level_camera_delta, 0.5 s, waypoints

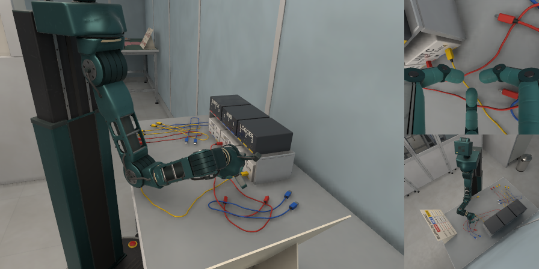R 137 526 790, 37 80 47, -49 60 -63, 26, tips 0 -21 137, 18 11 136, -18 11 136. Base. Camera 596, 1 42 91, 100 -3 0

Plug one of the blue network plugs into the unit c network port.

R534488452492501486499t500500500i499500500m500500500
